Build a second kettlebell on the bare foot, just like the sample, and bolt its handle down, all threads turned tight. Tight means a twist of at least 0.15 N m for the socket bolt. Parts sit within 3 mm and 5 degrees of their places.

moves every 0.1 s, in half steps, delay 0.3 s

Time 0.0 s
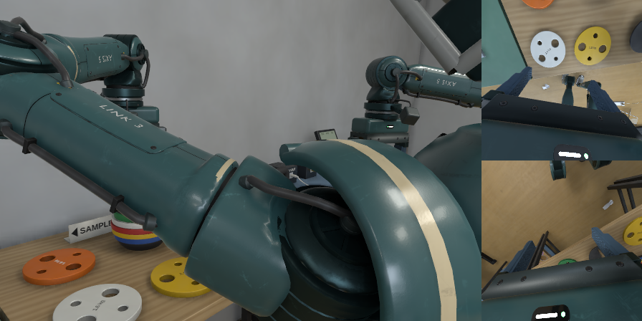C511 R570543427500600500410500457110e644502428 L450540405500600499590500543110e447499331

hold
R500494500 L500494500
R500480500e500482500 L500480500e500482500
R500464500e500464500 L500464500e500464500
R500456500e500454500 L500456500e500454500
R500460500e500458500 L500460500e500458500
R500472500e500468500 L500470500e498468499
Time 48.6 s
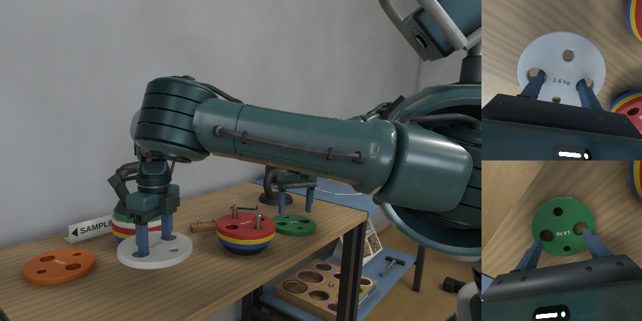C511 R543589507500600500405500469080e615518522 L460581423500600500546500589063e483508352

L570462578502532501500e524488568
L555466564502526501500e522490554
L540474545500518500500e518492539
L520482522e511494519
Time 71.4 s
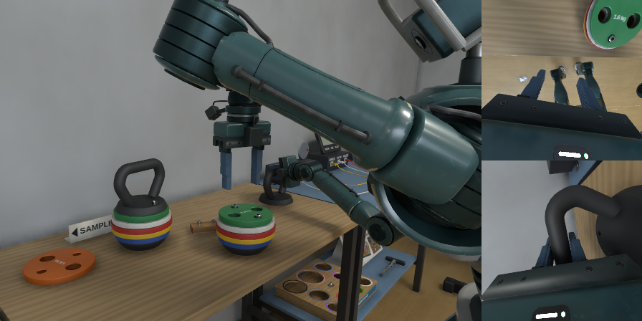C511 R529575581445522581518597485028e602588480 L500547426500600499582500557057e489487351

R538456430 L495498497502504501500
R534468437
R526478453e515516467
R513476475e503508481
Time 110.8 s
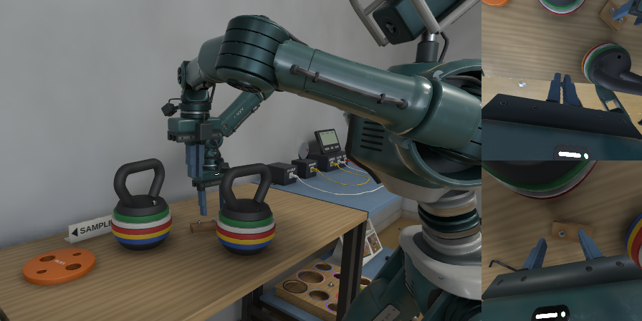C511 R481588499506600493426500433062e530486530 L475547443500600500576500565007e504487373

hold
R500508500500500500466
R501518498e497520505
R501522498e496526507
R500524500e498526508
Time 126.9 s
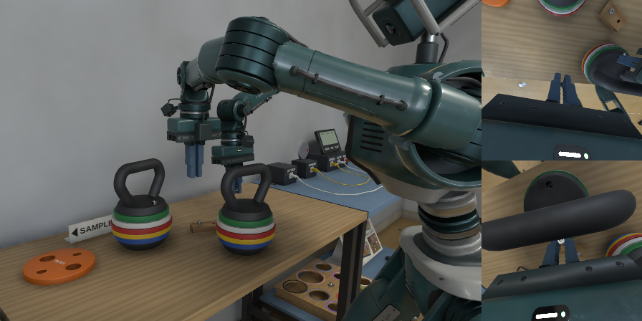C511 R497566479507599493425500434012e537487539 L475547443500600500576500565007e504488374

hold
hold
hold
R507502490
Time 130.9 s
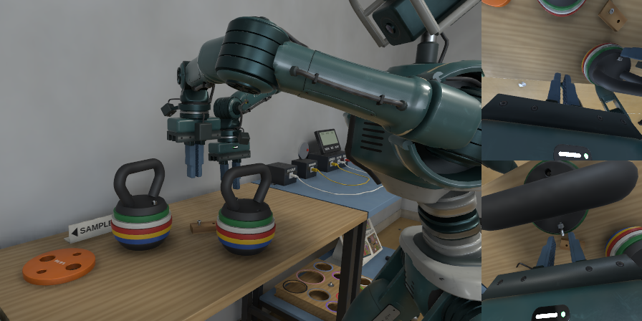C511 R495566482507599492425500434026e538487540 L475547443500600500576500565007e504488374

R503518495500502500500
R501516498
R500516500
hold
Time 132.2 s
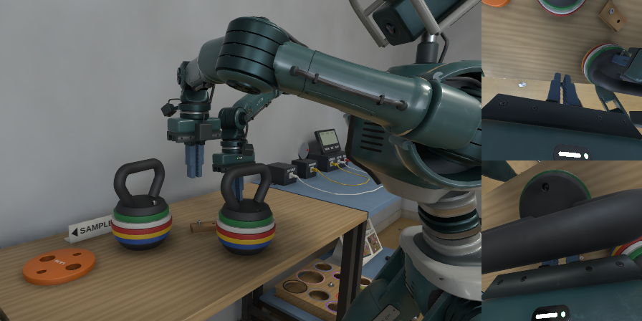C511 R498572478507599492422500437013e536489539 L475548443500600500576500565007e504488374

R495466511491504495500 L499470506501426503500
R500474513482506486500 L498466508503416504500
R504486513475510483500 L496466507503412504500
R512494508471512478500 L496466507503412504500
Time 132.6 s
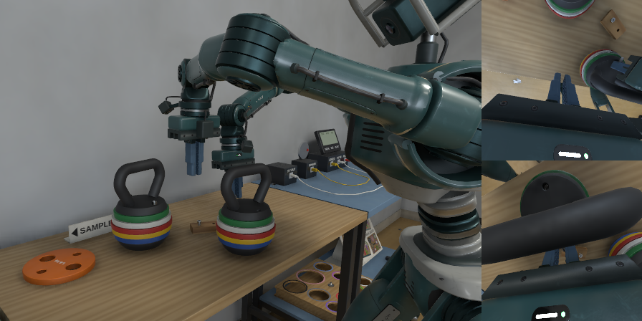C511 R497569478506599492422500437012e537488539 L475546443499600501564500577007e504486374

R518496505464514475500e525534531 L497468505500412504500e515464519
R521496506455516470500e527540532 L499470506498410504500
R521494506449518467500 L498476508498410504500
R521494506447520468500 L497484510498410504500
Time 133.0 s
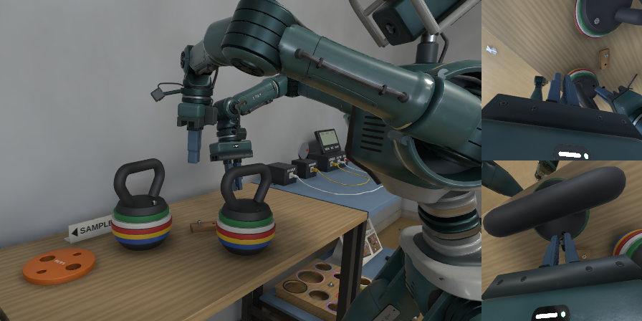C511 R498565481516595475418499442012e541492545 L474538445495600500508500600007e506481376

R520494506443520471500 L496492512498410504500
R517496506444520474500 L497500514496410503500
R515496505443520475500 L496510516495412502500
R514498507442520477500 L497518519495410502500
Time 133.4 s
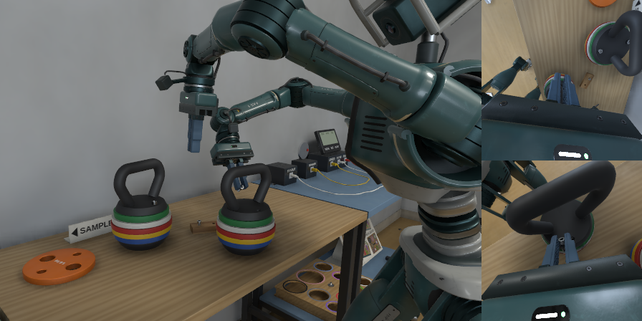C511 R503563482531575442412500453012e548502552 L474533446493600495446501584007e509475381

R513498509440518481500 L497524519496410503500e508508547
R512496511442518482500 L499526520496412503500
R511496510447518484500 L498526521496412503500
R509496509455516486500e512534499 L498528521496410500500
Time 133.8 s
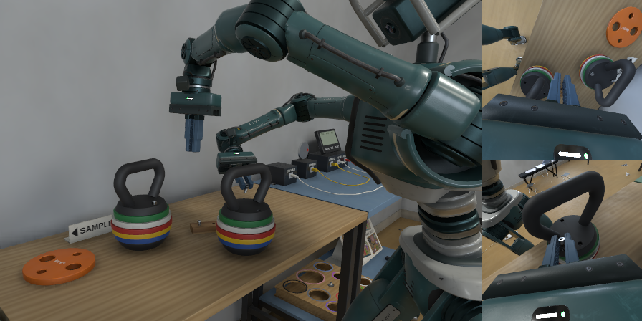C511 R506562483531538413406499467012e555514556 L473535450497599488406501534007e511475390

R504498505472508493500 L497526523496412498500
L497528523497410496500
L499528524497412496500
R500498500 L499526524497412496500
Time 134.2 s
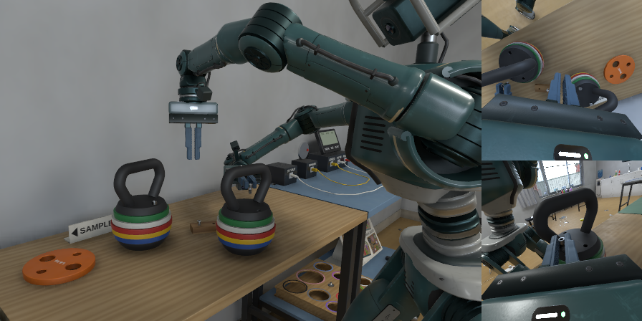C511 R508562485521500402402500479012e559523557 L473540454504599485404500471007e512479400

L500526527497410496500
L498526526497410496500
L498526526498412495500
L495526527500412496500
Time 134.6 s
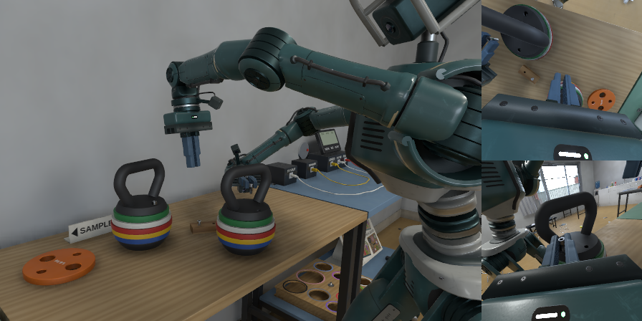C511 R508562486520495402402500480012e558524557 L472546459515598489441500420007e512487407

L495528527500410496500
L494526529500410496500
L494526529503412495500e486512479
L493526528503410495500e485510468
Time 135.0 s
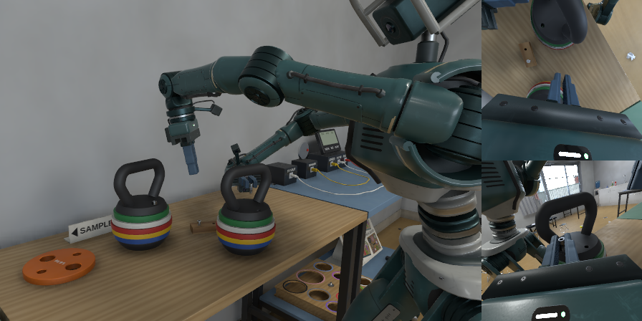C511 R508561486520495402402500480012e558524557 L472551465522598500501500400007e512493410

L491526527505410496500e485500468
L491524527505412498500
L492524529505410498500
L489524526504414497500
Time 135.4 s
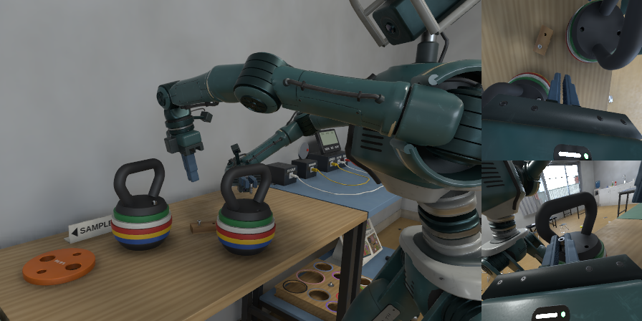C511 R508561486520495402402500480012e558524557 L471557471520597515561500421007e509496406

L492522521504426497500e498494490
L494516517504440497500
L495508509503464499500
hold
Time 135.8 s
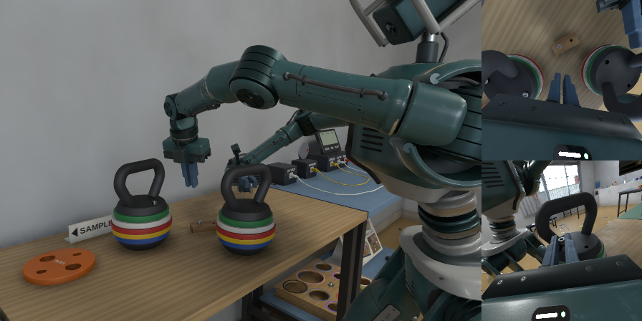C511 R508561486520495402402500480012e558524557 L469562476507596527596500473007e508494403

L500500500
hold
R496500498
R486502488
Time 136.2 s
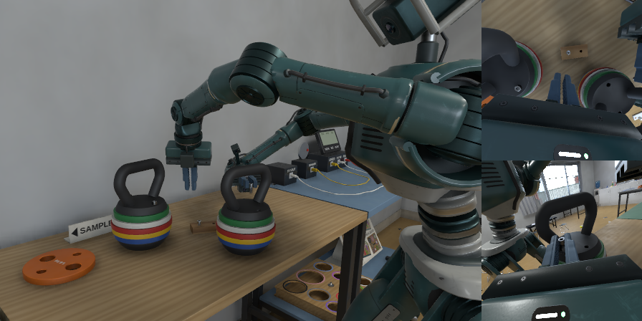C511 R508561486520495402402500480012e558524557 L468565479500596529600500501007e508493402

R472504479502500501500
R463506472
R460508473504502500500
R465512476
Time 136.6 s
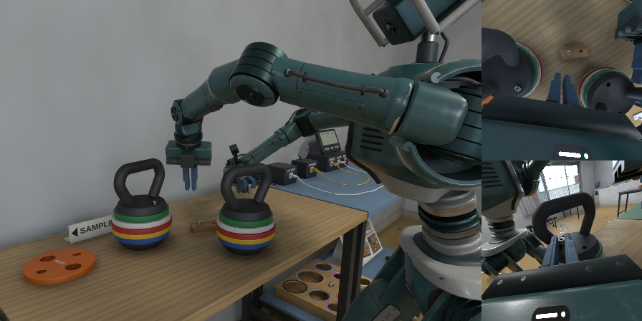C511 R506562484520495402402500480012e557524556 L468565479500596529600500501007e508493402

R473512482
R485508490
R495504497
hold
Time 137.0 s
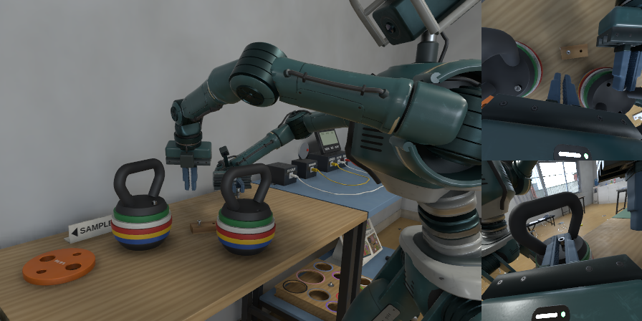C511 R499564479520497402402500480012e551527552 L468565479500596529600500501007e508493402

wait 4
R500502500
R500504500
R500506500
R500506500
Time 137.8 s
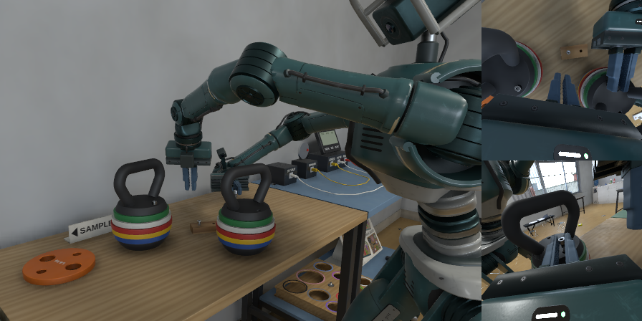C511 R497564478520497402402500480012e549528550 L468565479500596529600500501007e508493402

R500504500
hold
hold
R500504500
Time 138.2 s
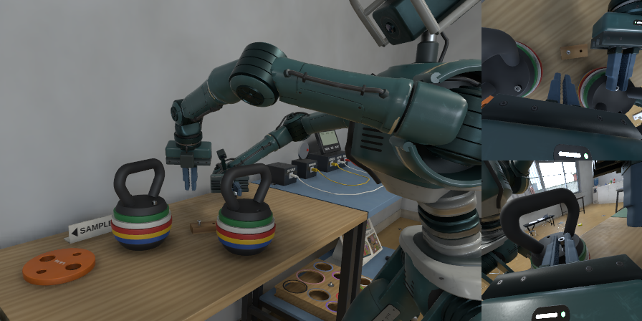C511 R497565478520497402402500480012e549528550 L468565479500596529600500501007e508493402

R500510500
R500512500
R500510500
R500506500
hold
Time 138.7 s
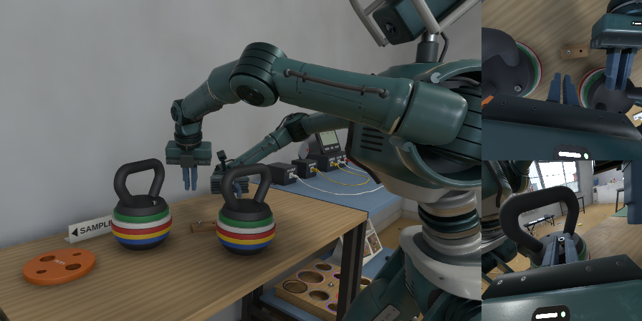C511 R497567478520497402402500480012e549529550 L468565479500596529600500501007e508493402

hold
hold
hold
R502504501
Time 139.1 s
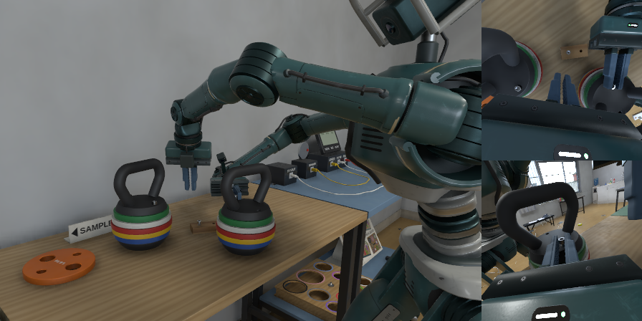C511 R497568478519497402402500481012e548530549 L468565479500596529600500501007e508493402

hold
R503504499
hold
hold
R503504499502498501514
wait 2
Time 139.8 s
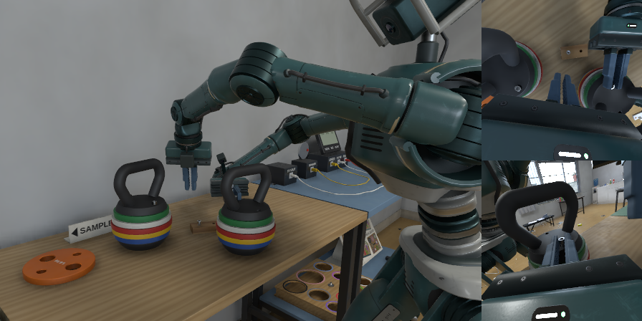C511 R497568478519497402402500481012e548530549 L468565479500596529600500501007e508493402

hold
hold
hold
hold
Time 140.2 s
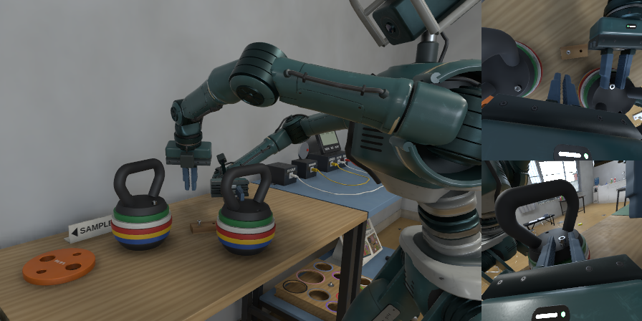C511 R497569478520497402402500480026e548530549 L468565479500596529600500501007e508493402

hold
R497492519503498499503e496486503 L508480488
R493484535508494502503 L517460475
R494482533515486505500 L524436461
R497486519524480510500 L530426455
R497486510531472514500 L526432457
R498488508538466517500 L520452470
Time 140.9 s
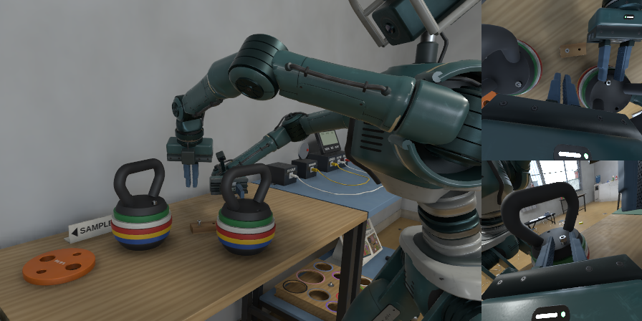C511 R497567482522500402402500478029e548528549 L469561476500596529600500501007e508488398

R495496511547456522500 L512476486
R492508516553450529500 L505492496
R483522520555446537500e446444452
R477536522552444542500e455448452
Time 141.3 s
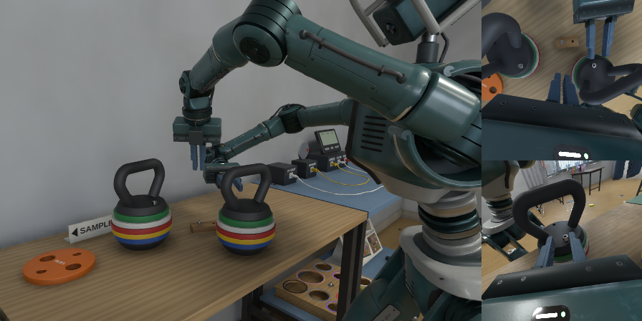C511 R496564485539523411408498460029e542520547 L475548468499595530600500501007e510476388

R473542522547446549500e463452459
R469544522540446554500e480460474
R464540522534446557500e491464487
R460538520529444562500
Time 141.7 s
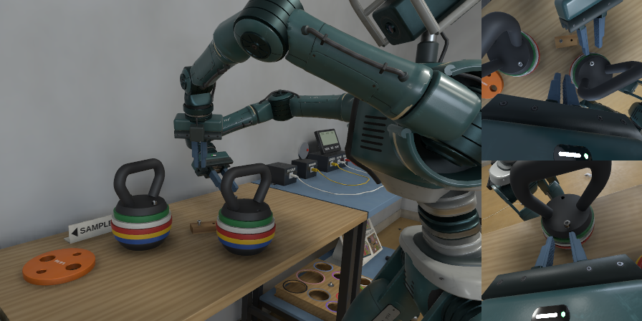C511 R493568488554564446430499428029e532509538 L475546467500596530600500501007e510475387

R460538518524444564500
R457536514518446565500
R456534511509448565500
R458528508503448564500
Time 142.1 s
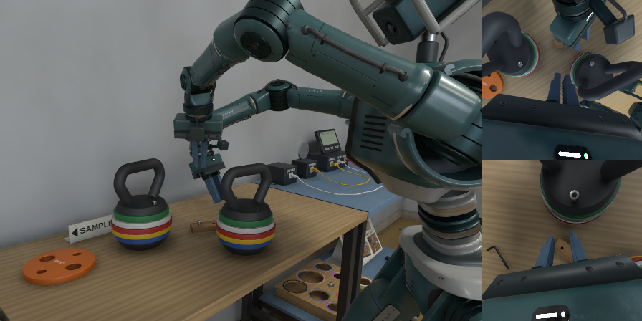C511 R486577493535592485464498407029e530502535 L475547467500596529600500501007e510475387

R464524504499454555500e532502534
R472518502497464546500
R484510501498480526500
hold
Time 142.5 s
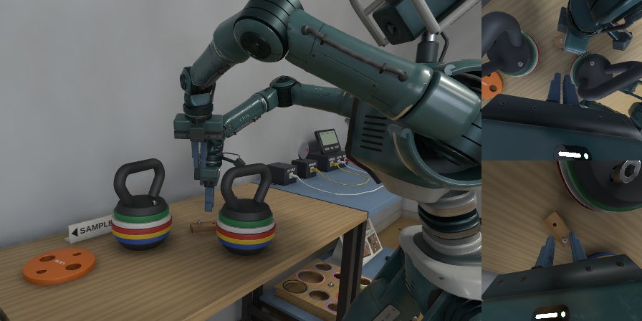C511 R477584495492600498503499400029e535500540 L475547467500596529600500501007e510475387

hold
hold
hold
R496512498
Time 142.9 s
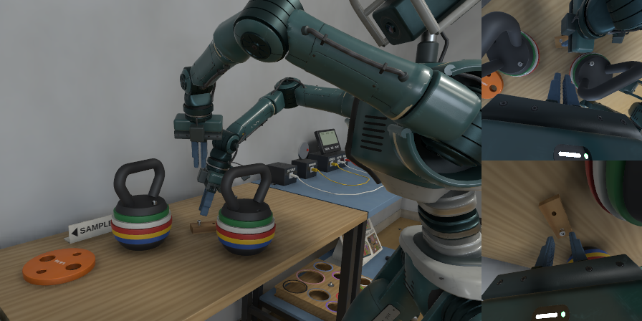C511 R473587495471596494520500402029e539500544 L475547467500596529600500501007e510475387

R493526496
R491532495
R490528497
R492524498
